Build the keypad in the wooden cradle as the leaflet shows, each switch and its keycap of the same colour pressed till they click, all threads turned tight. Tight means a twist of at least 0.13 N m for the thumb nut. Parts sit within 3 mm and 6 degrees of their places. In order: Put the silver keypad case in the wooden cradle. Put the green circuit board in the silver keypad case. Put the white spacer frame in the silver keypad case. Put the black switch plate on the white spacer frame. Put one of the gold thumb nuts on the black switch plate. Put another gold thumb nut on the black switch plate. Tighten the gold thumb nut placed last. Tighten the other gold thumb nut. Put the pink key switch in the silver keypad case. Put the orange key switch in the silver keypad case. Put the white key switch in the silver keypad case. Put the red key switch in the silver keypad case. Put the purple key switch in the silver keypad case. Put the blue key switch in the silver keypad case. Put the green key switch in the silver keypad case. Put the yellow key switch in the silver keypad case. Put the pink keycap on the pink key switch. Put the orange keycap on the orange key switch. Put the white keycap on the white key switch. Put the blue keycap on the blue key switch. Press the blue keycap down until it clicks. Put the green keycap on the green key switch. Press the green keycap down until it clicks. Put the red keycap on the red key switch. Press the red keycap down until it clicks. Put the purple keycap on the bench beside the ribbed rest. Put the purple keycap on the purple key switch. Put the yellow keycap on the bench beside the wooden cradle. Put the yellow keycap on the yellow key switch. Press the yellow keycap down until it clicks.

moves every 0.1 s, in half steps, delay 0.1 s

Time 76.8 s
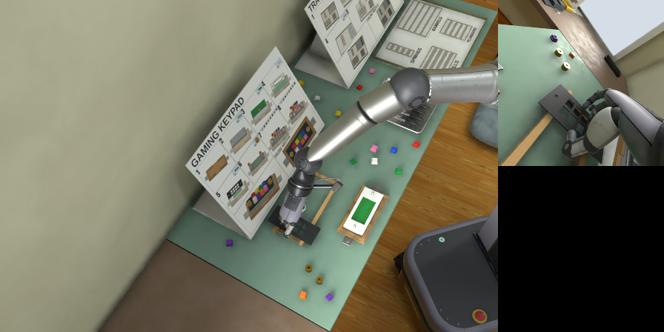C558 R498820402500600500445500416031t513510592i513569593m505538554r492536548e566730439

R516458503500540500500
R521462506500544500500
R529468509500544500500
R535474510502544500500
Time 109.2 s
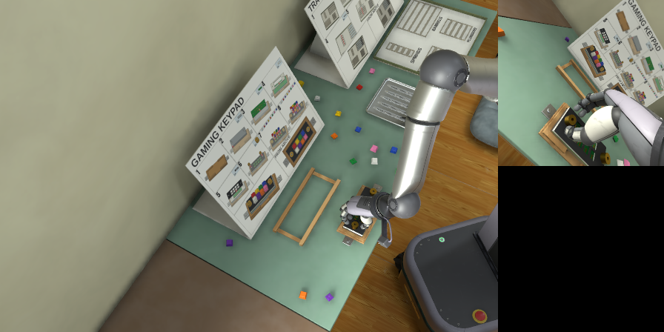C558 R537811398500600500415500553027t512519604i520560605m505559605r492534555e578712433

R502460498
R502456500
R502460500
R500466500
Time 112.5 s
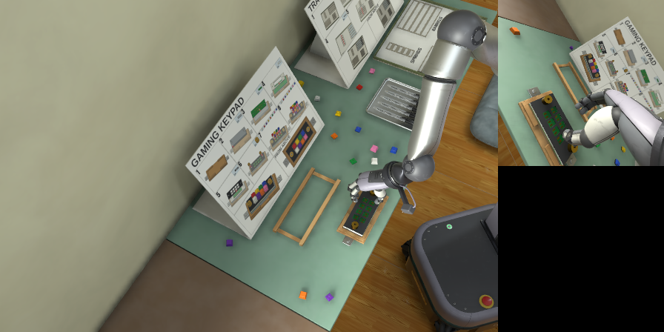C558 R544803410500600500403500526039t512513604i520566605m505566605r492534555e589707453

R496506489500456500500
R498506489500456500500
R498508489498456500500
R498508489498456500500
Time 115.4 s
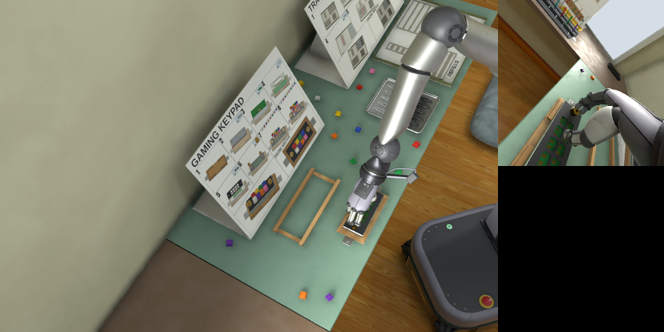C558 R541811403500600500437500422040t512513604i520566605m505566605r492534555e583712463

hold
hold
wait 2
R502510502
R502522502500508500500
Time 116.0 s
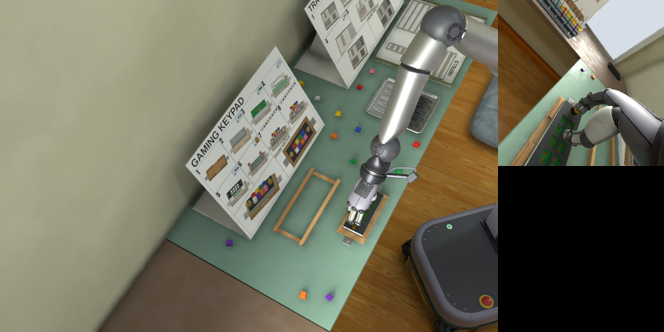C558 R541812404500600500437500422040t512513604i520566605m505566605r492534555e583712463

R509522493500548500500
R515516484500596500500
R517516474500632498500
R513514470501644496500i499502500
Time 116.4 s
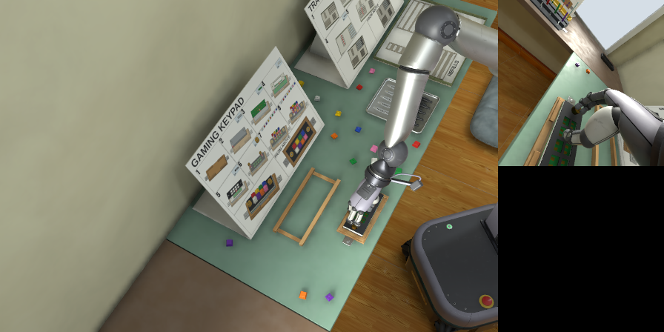C558 R543813402499600499414499448038t512513604i521564605m506565605r492534555e580717463

R507514469503648496500e500536384
R501514468503648496500i499504501m500502501
R493514470501648496500i499506501
R489514472501646496500
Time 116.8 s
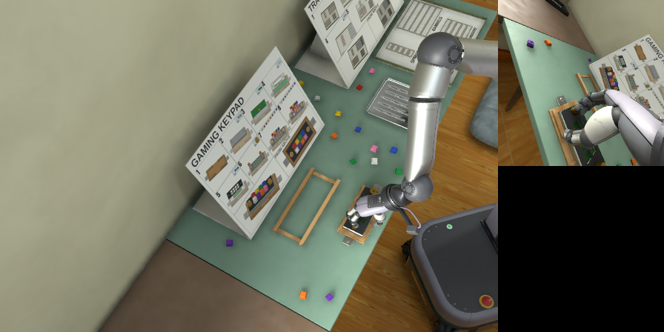C558 R543813397499600499403499523037t512513604i520562604m505564604r492534555e580721449

R484514477501638496500i500508501m500503502
R481514481501630496500
R484506489498600498500i501509501m500503502
R490494496i501509501m500503502
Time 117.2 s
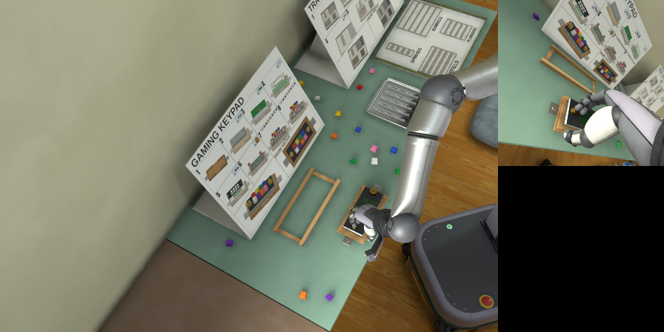C558 R540813392499600501454499589038t512513604i519563605m505565605r492534555e581736432

R501490504498496498500
R513490508498440500500i500501500
R520492514498400500500i500496500
R525494519498374500500i500495500m500499499
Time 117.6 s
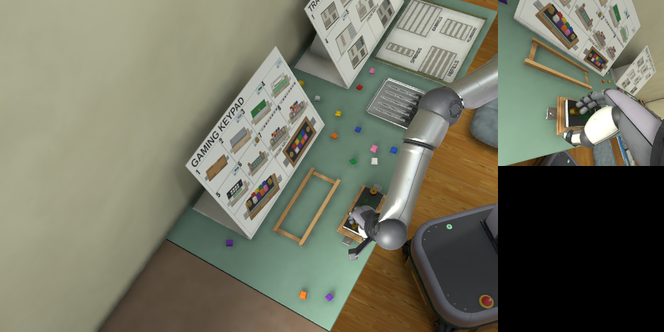C558 R539812393500600500455499590043t512513604i520570606m505568607r492534555e581734434

R522496524500362500500m500498499
R520498528500356498500
R515500531500354498500
R509500532500354498500
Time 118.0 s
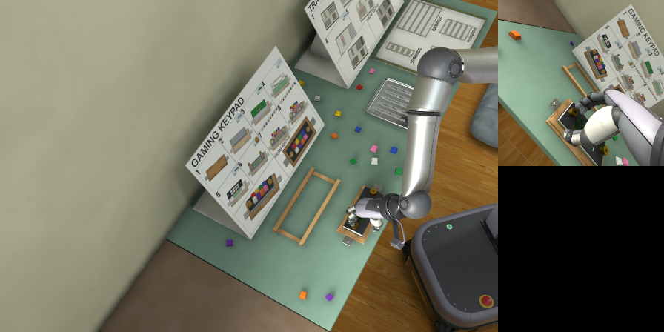C558 R542811397500600500404500527040t512513604i520566606m505566606r492534555e580720452

R503500529500358500500
R496500526500366500500
R490502523500376500500
R489508518500410500500
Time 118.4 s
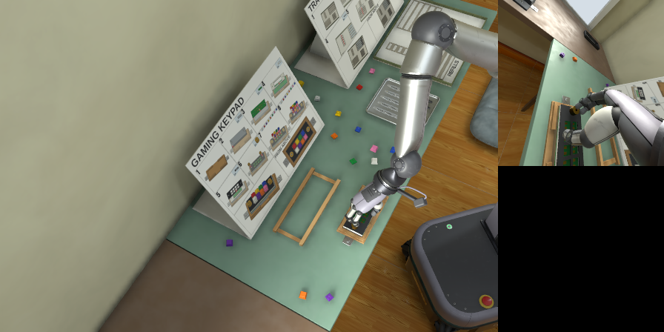C558 R543812402500600500417500445040t512513604i520566606m505566606r492534555e580717468

R492518511
R505520497500516500500e481530517
R514518488500576498500e474542508
R518516479500620498500
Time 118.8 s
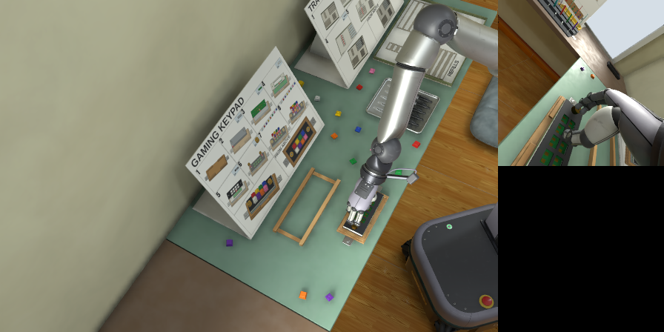C558 R541813404499600500434500425039t512513604i520566606m505565605r492534555e580717469

R513516470500640498500
R508516467500648498500
R502516466500650498500i499502500
R496516467501650496500
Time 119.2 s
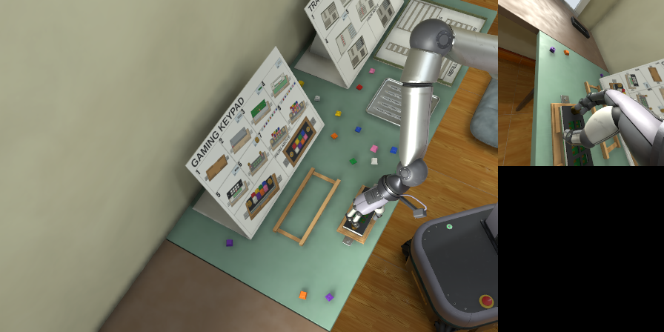C558 R543813398499600499400499503037t512513604i520563605m505564605r492534555e578723453

R491514468501648496500i500505500m500503501e503580389
R486514473501644496500e502598403
R481514479501636496500i500507501m501504501
R482510485499616496500i500507501m501504501
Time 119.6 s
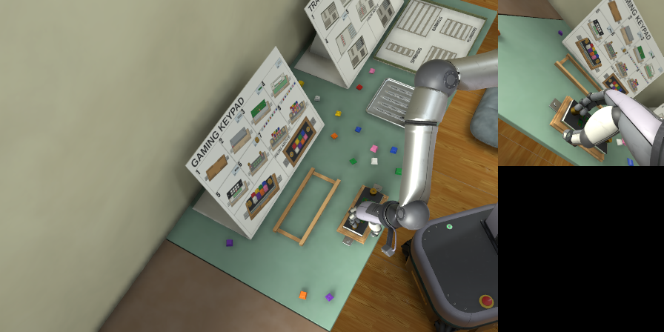C558 R541813393498600500439499579037t512513604i520562604m505564604r492534555e579737436

R489498494498574498500i500507501m501505502
R498490502498524498500i501507501
R507488509500462500500i501506500
R518490511500416500500i500499500
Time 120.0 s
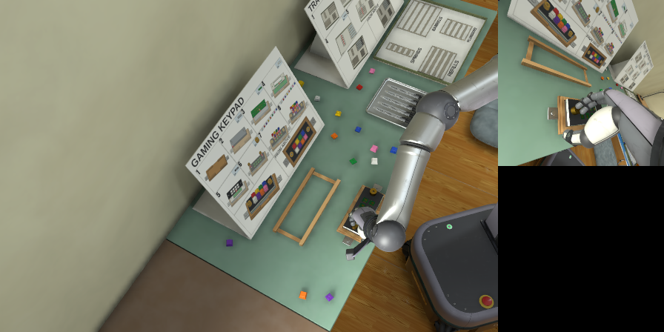C558 R539812392500600500474500597041t512513604i520568605m505567606r492534555e580743431

R526494517500382500500i500497500m500498499e491410574
R527496521500366500500i500496500e495410588
R522498526500358498500e497422603
R517500529500356498500m500499500
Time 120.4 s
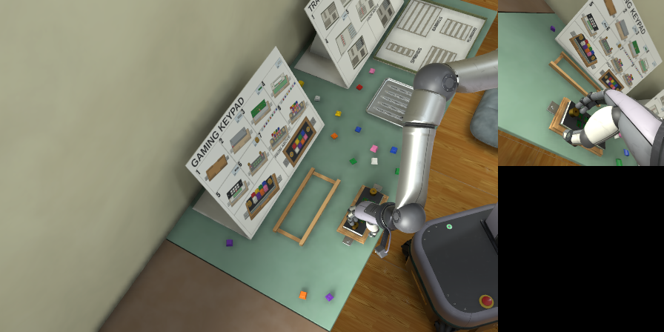C558 R541811395499600500423499564041t512513604i520567605m506567605r492534555e579729442

R511500530500356498500
R505500531500356498500
R499500528500364498500
R494502525500374498500
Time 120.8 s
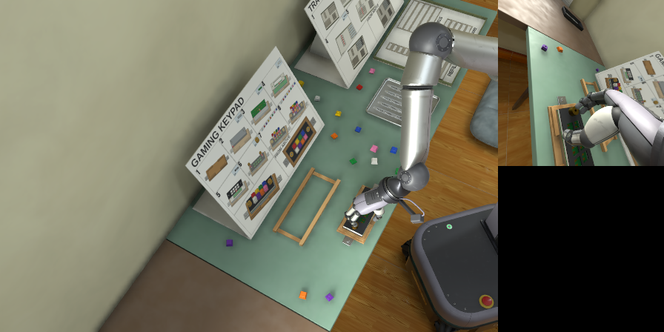C558 R543811400500600500405500470040t512513604i520566605m506566605r492534555e578720468

R491504519498394500500
R490512510498432502500
R497520504498482502500
R507520493500544500500e478542521
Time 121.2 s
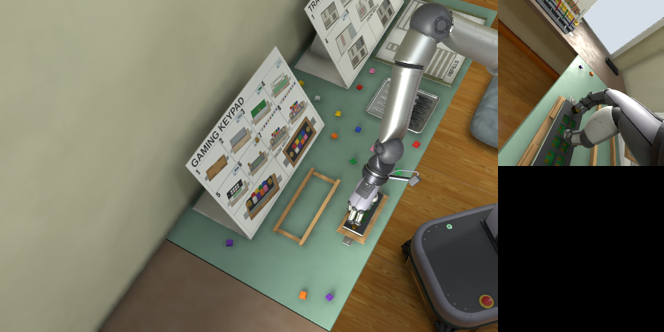C558 R541813404500600500436500423040t512513604i520566605m506565605r492534555e579719472

R515516484500592498500e478540488
R514516476500624498500
R511516469500640498500
R506514466500648498500i499502501m499500501
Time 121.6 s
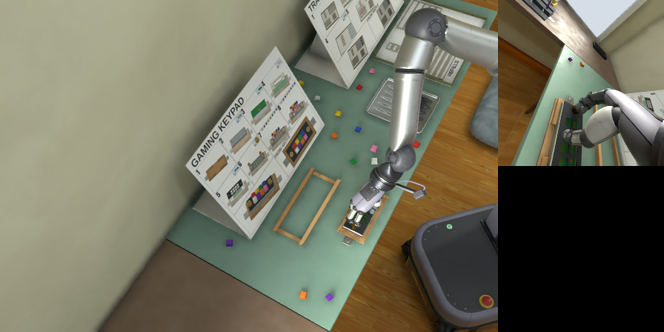C558 R543813402499600499410499456039t512513604i521564605m506566605r492534555e577723470

R499514467502650498500m499500501
R493514468503650496500i499505501
R489514472501648496500i500507501
R484514475499642496500i500508501m500502501
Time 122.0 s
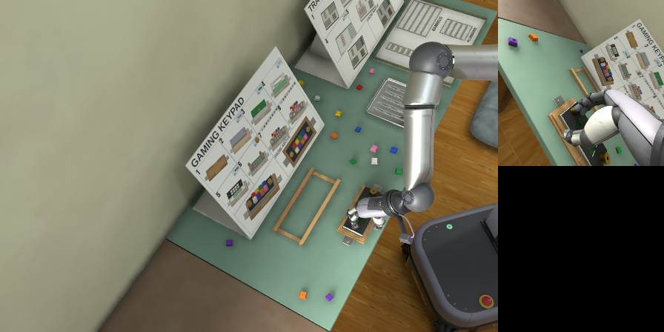C558 R542813396498600500409499542036t512513604i519560605m505564605r492534555e577728448

R481514481498634498500i500509501m500502502
R484508487498604498500i500510501m500503502
R490496496500562498500i501510501
R501490504500504498500i501509500
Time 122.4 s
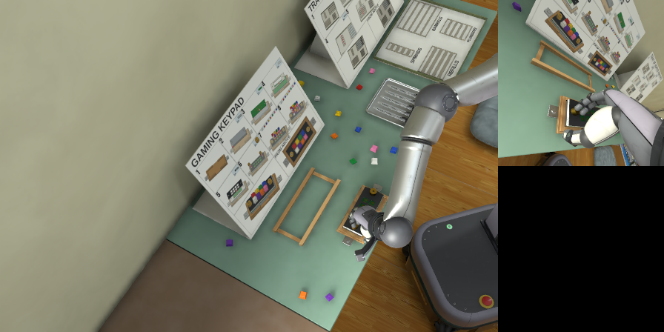C558 R539813392499600500471499596039t512513604i519565605m505565605r492534555e580744431

R512490510500446498500i501504500m501503501
R522492514498404500500i500497500m501502500
R525494519498376500500i500495500m500499499
R525496522500364500500i500495500
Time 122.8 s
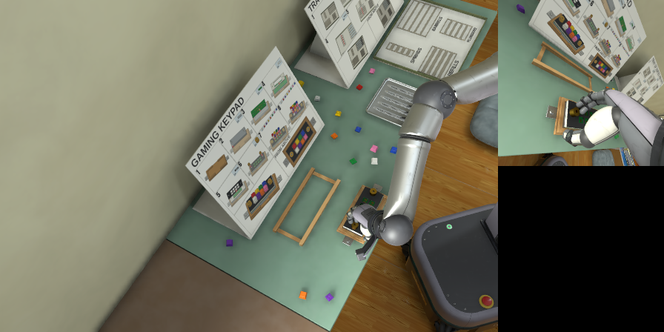C558 R540812393499600500441500581042t512513604i520570606m505567606r492534555e578733440

R522498526500356498500
R517500529500356498500
R509500530500354498500
R503500529500358500500
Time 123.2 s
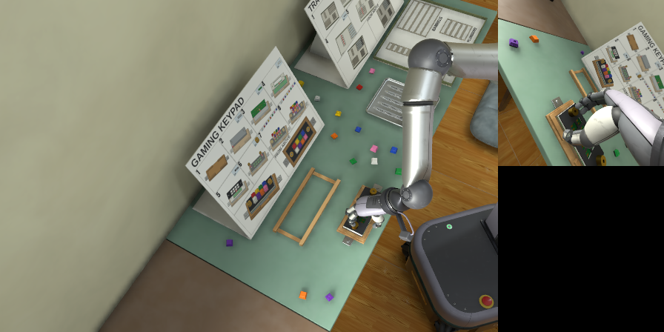C558 R543811398500600500400500507040t512513604i520566606m505566605r492534555e577723461

R498500526500372500500
R494502521500386498500e509490568
R489500516500406498500e514480527
R490498509498440500500e512480502
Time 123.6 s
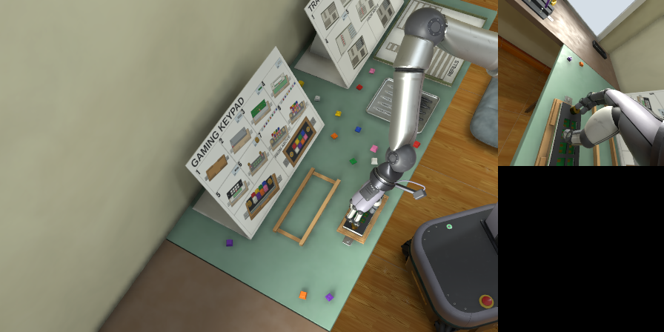C558 R543812403501600501419501441040t512513604i520566606m505566605r492534555e578722473

Re507486495
R498496498498492502500
hold
hold
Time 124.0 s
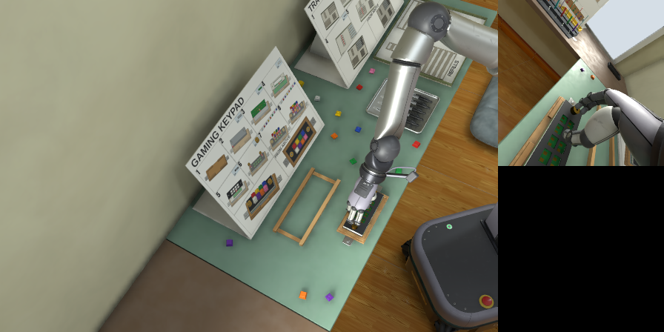C558 R541811404500600500437500422040t512513604i520566606m505566605r492534555e579719474

hold
hold
hold
R502500498
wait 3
R502512500
R504524501502506500500
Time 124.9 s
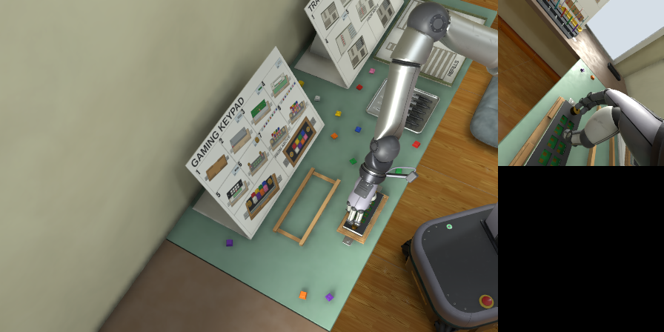C558 R541812404500600500437500422040t512513604i520566606m505566605r492534555e579720474

R511524494502542500500
R517518487502584498500
R516518478500620498500m501500500
R513516472500638498500
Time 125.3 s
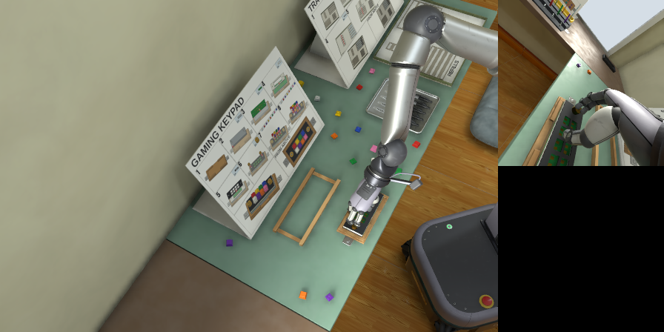C558 R543813402500600499417499444040t512513604i520566605m505567605r492534555e576726473

R508516467502644498500
R502516466503648496500m500499501e497542366
R496516467503648496500e502560368
R491516470501648496500i499504500
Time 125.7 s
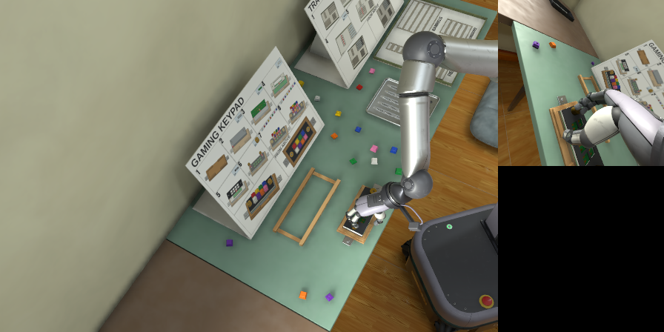C558 R543813396498600499404499528038t512513604i520562605m505565605r492534555e575731452

R486516475501640496500i499505500m500501501
R483516479499632496500i499506500
R484510485499610496500i500506501
R489498492498570498500i500506501m500502502
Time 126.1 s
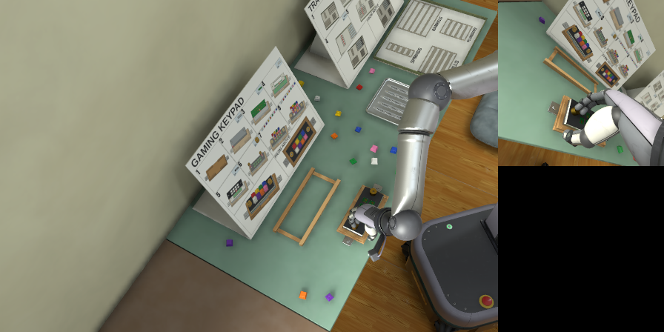C558 R540813392499600501457499590038t512513604i519564604m505565604r492534555e578744434

R498490502498516498500
R511490508498456500500i500504501
R520492514498410500500i500499500
R523494518500380500500i500497500m500499500
